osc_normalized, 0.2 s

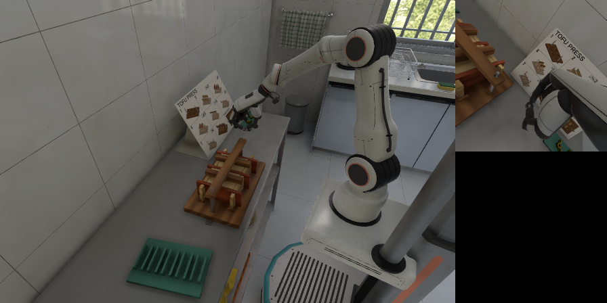R 595 -185 112, 0 -1 -100, 90 44 0, 6, tips 24 46 155, 25 83 157, 9 64 90, -14 61 80, -32 59 73. Base. Camera 137 736 799, 40 -67 -63, -86 -51 0

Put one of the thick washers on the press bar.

[-0.099, 0.238, 0.118, -0.004, 0.008, -0.018, 1.00, 0.000, 0.000, 0.000, 0.000, 0.000, 0.000, 0.000, 0.000, 0.000, 0.000, 0.000, 0.000, 0.000, 0.000, 0.000, 0.000, 0.000, 0.000]
